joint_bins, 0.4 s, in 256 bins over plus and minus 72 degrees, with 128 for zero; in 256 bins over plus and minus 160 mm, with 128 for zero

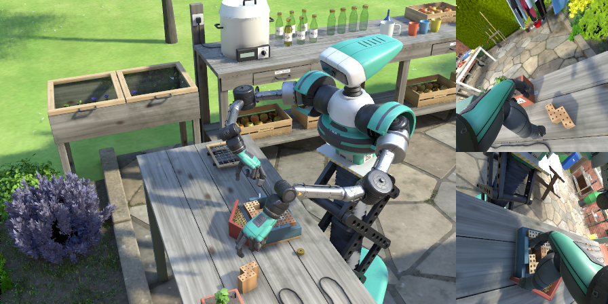R joints 84 50 -80 98 111 -82 -89, 445 -134 141, 20 0 -98, -66 74 -14, 73, tips 15 3 124, 24 90 125, 7 92 125, -10 40 66, -21 40 59. L joints 76 30 -51 60 52 -69 21, 703 227 189, -1 -9 -100, -100 2 0, 74, tips 15 -2 124, 24 -91 125, 6 -92 125, -10 -40 66, -21 -39 60. Torso joints 278. Base. Camera 1414 1174 1263, -48 -71 -52, -82 57 -4

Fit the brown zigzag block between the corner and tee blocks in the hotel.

128 137 128 131 131 126 152 195 128 128 128 128 128 128 128 128 128 128 128 128 128 128 128 123 120 123 118 119 138 129 196 128 128 128 128 128 128 128 128 128 128 128 128 128 128 128 128 128 128 128
